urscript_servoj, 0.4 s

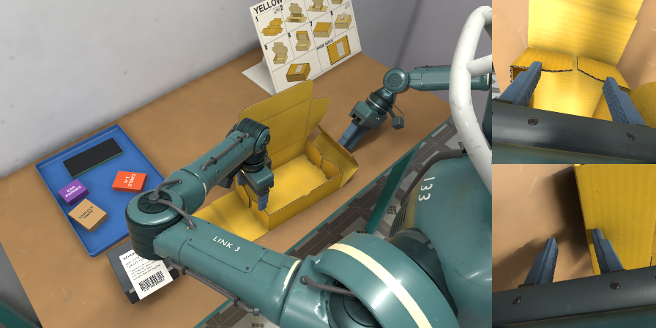R joints 65 58 -90 89 117 -52 12, 458 -218 63, 2 62 -79, -1 79 62, 44. L joints 81 29 -101 94 81 -74 -23, 457 102 81, 1 -1 -100, 100 0 1, 80. Torso joints 480. Base. Camera 3 415 879, 52 -34 -78, -55 -83 -1
servoj([1.1355, 1.0168, -1.5742, 1.5538, 2.0359, -0.9062, 0.2162]) # right
rq_move(152) # right
servoj([1.4168, 0.5085, -1.7686, 1.6416, 1.4143, -1.3001, -0.4032]) # left
rq_move(71) # left
set_torso([0.480])
set_base([0.000, 0.000, 0.0000])

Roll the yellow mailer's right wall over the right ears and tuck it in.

servoj([1.2910, 0.8976, -1.6867, 1.6625, 1.8124, -0.9054, 0.5890]) # right
servoj([1.3956, 0.4978, -1.7783, 1.6153, 1.4097, -1.2832, -0.4119]) # left
rq_move(70) # left
set_torso([0.479])
set_base([0.000, 0.000, -0.0001])
